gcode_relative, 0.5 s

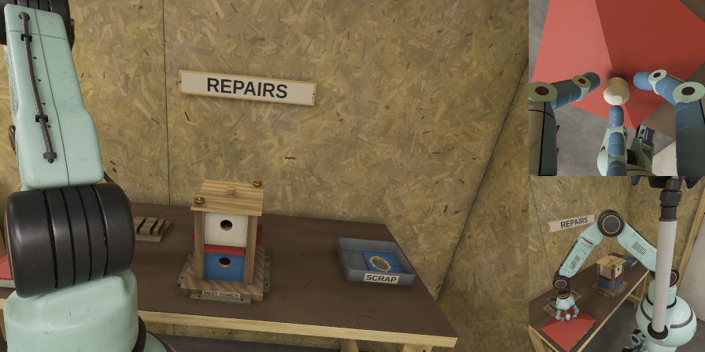R 362 334 120, 1 0 -100, 1 -100 0, 42, tips 0 -29 146, 25 14 147, -26 14 147. Base. Camera -339 -224 610, 93 -1 -37, 3 -100 9

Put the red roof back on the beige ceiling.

G91 G1 X0.0 Y-0.2 Z-2.4 A0.0 B0.0 C0.0 S32.6
M100 (thumb) 0.0 4.4 0.1
M100 (index) -4.8 -1.7 0.1
M100 (middle) 4.9 -1.9 -0.1
